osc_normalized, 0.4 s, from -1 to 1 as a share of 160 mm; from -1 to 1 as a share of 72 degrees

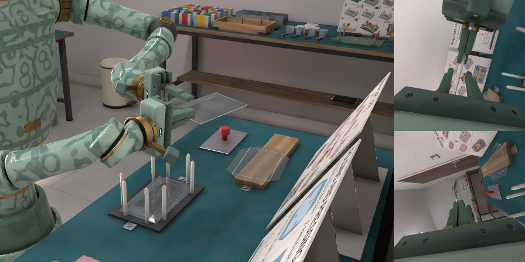R 606 -10 213, 32 95 -1, -8 1 -100, 1. L 584 30 215, 94 -33 -7, -7 1 -100, 30. Base. Camera 983 -849 583, -36 84 -41, 92 40 2

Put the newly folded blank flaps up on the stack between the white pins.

[-0.024, -0.075, 0.003, 0.000, 0.000, 0.000, 1.00, 0.021, 0.124, -0.004, 0.000, 0.000, 0.000, 0.46, 0.000, 0.000, 0.000]
